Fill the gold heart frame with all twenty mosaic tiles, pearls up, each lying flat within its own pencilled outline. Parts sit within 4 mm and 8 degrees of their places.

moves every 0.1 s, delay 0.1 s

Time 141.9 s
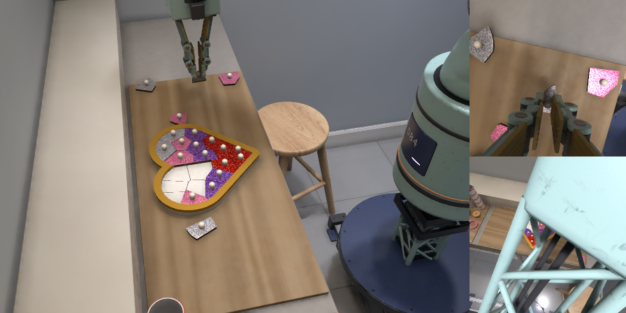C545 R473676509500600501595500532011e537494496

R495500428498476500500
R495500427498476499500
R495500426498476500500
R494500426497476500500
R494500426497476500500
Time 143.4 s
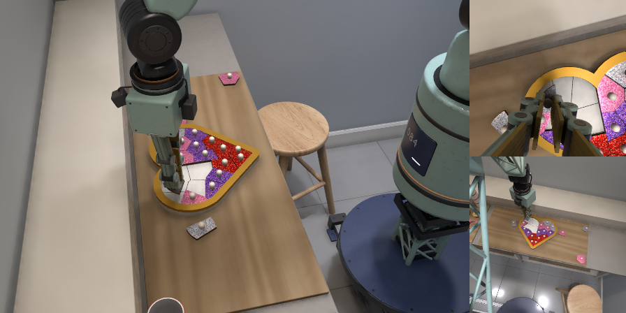C545 R465678415500600501517499599012e533500437

hold
hold
hold
R500505500
R499509500
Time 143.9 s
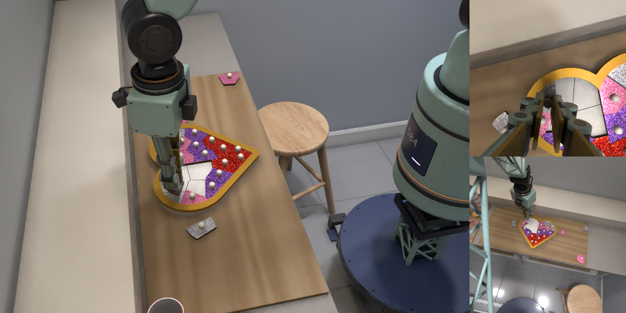C545 R465679415500600499517501598012e532500438

R499512500
R500511500
R500509500
R500507500
R500504499
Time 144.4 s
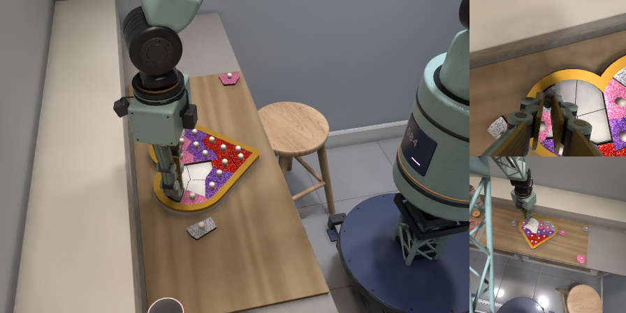C545 R465684415500600500517500598012e529503437

R500503498
R500502498
R500502499
R500501500500501500500
hold
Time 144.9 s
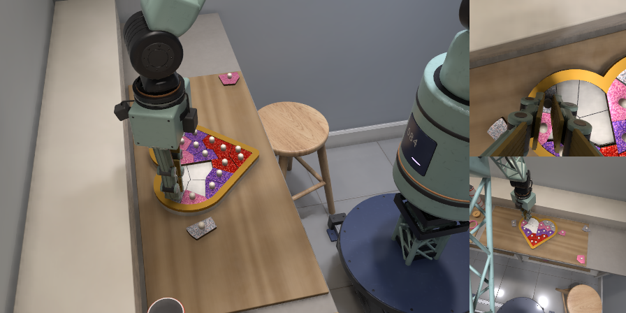C545 R465686415500600500517500598012e529504436

hold
R500501500500500500512
hold
hold
hold
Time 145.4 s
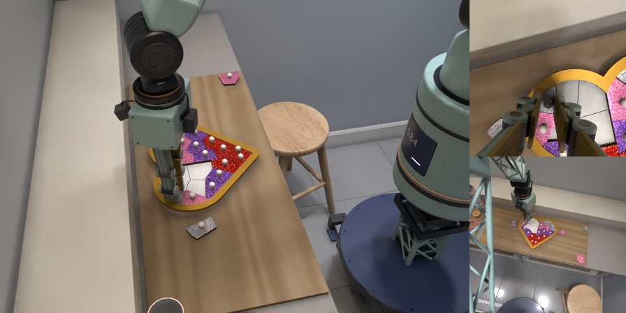C545 R465686415500600500518500598024e529504436

R500498500
R500494500
R500490500
R501486498
R504485495
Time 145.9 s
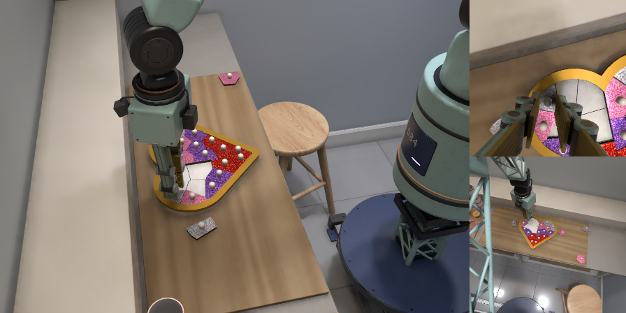C545 R465683415500600500518500598024e530503436

R512487485500501500500
R521491475500503500500
R528498465501504500500
R532505462501504499500
R526513468
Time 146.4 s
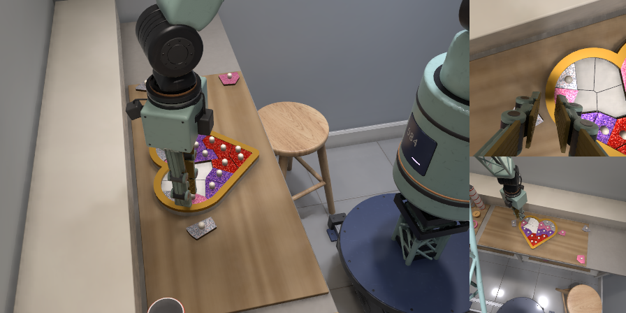C545 R474679403499600500522500597024e537498431

R517516479499502499500
R508518490
R503518497
R500514500
R499510501
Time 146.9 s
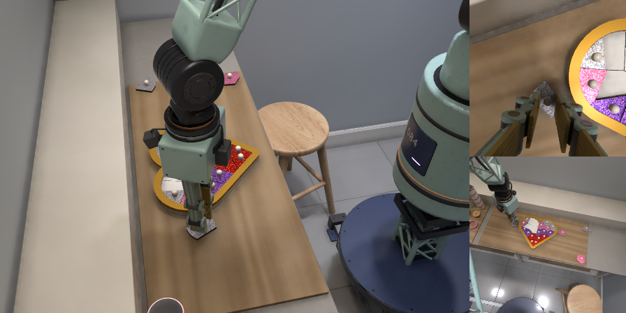C545 R480687395500600500525500597024e537502422

hold
hold
hold
R500500500
R500500500500500500476
hold
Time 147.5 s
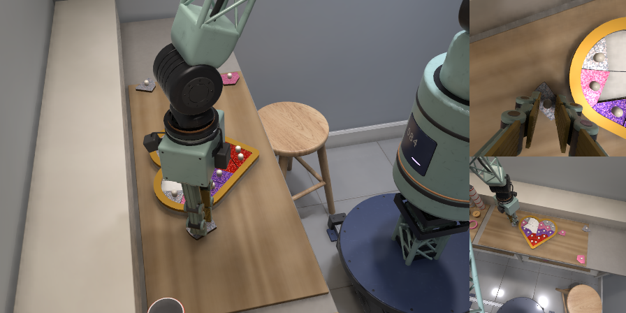C545 R480689395500600500525500597024e535503422

R500500500
hold
R500499500
R500492500
R500484500
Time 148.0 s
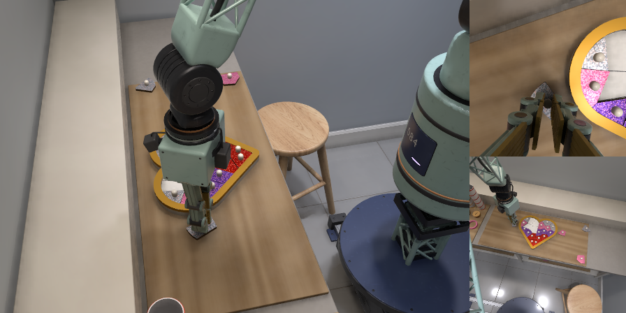C545 R480689395500600500525500597012e535503422

R499476501
R498475505500503500500
R491478514500509500500
R485485526500516499500
R476494539500524499500
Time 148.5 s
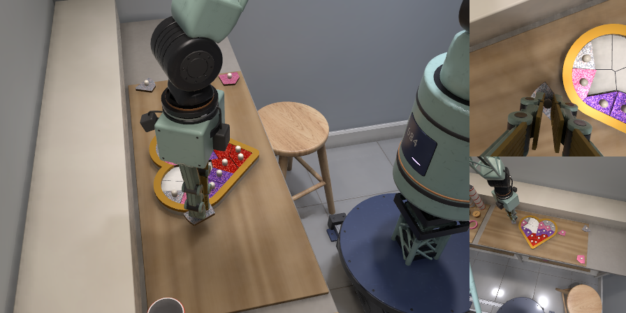C545 R479678398499600500530501595012e541497427

R471500548500530499500
R471504548500529500500
R475505541501525501500
R485505527502517501500
R492506515502509501500
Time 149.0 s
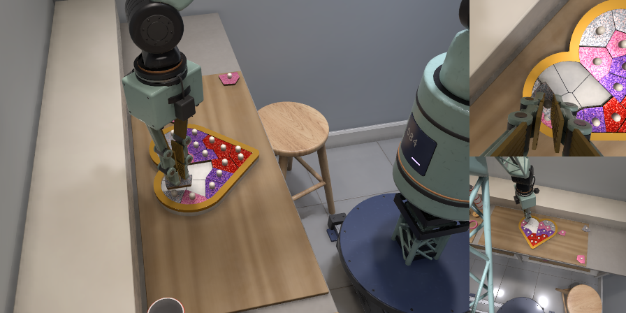C545 R466677420501600498569501572012e533498441

R497504505
R499502501
R500501499501500501500
hold
hold
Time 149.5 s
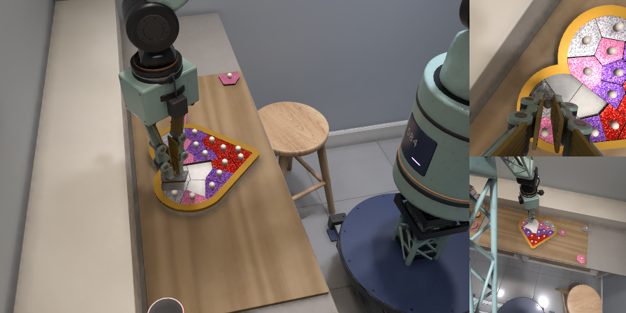C545 R464679423500600499575500566012e531500443

hold
R501506499
R501511499
R500515499
R500512500
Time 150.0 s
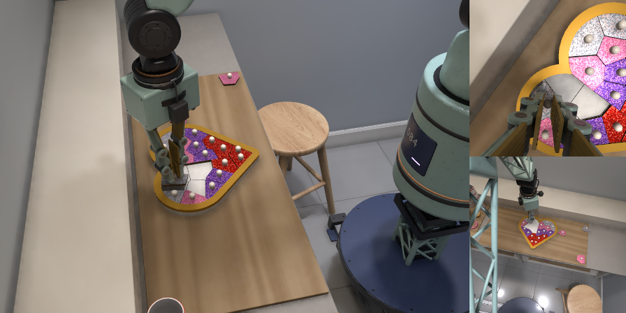C545 R464682423500600500575500566012e530501442

R499509499
R498506499
hold
R499502499
hold
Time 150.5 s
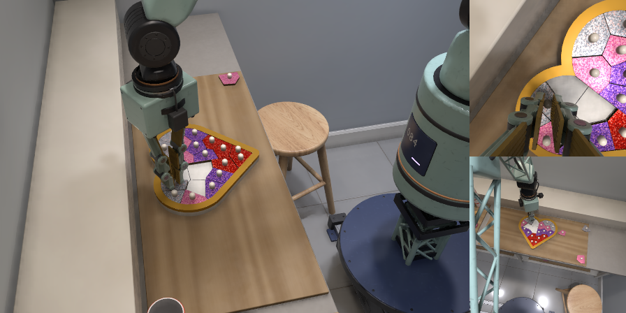C545 R463686423500600500575500566012e528504441

hold
hold
R500501500500500500512
hold
hold
hold
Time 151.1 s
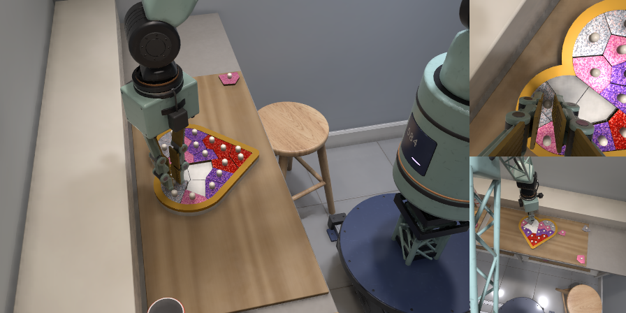C545 R463686423500600500575500566022e527504441

R500498500
R500494500
R501490500
R500486502
R499485505500501500500
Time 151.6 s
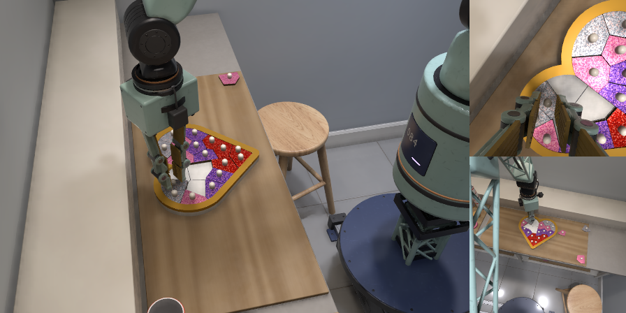C545 R463684423500600500575500566024e529502441

R495487515500503500500
R492491527500505499500
R487496543500507499500
R484498554500509500500
R482500561500510500500
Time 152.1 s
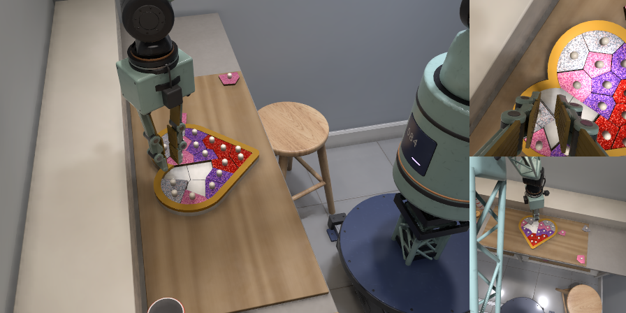C545 R460678433500600499579500561024e530500449

R481500563500510500500
R481501563501511500500
R481500564502511500500
R481500563502511501500
R481501564502510501500
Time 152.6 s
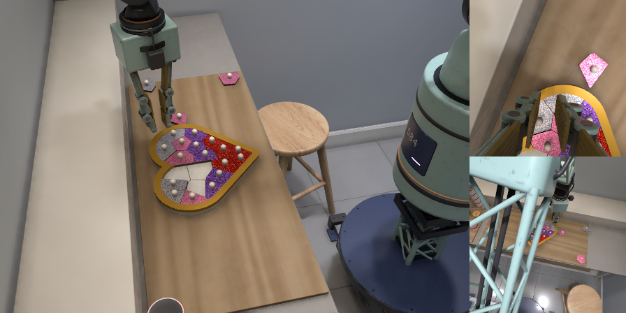C545 R451678465501600498589500545024e525502469

R481500563502510501500
R481500564502511500500
R482500564502511500500
R481502562502510501500
R482504557502509501500
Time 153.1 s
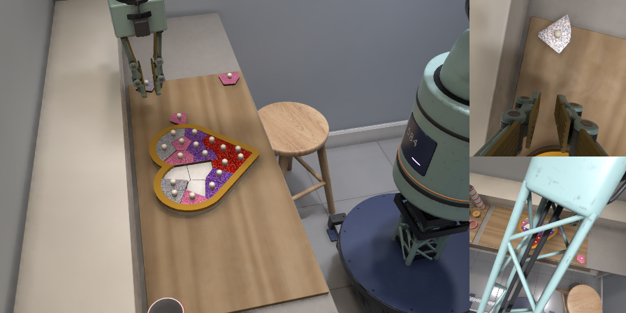C545 R442678498501600498596500528024e521507489

R485507550502508501500
R489513536502506501500
R493516521503504501500
R497518508
R499518502
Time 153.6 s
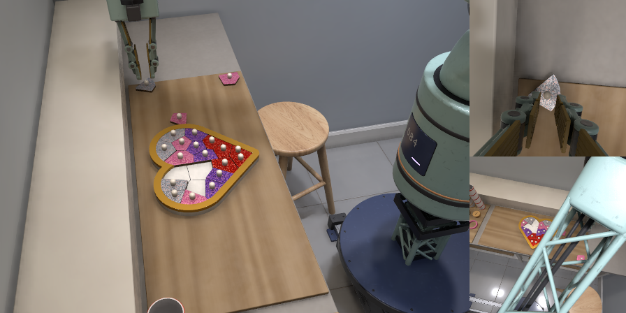C545 R436682520501600498599499515024e517515502

R500514500501500501500
R500510499
R500505499
hold
hold
